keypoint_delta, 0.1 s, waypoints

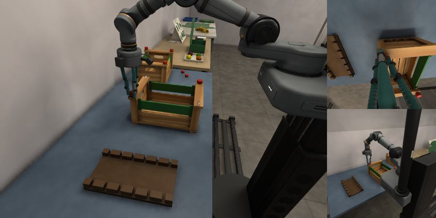R -132 397 713, 1 100 0, -48 0 88, 27. Base. Camera 1361, 2 56 83, 100 -3 0

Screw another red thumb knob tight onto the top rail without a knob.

R501501499469500525528499479 B500500500
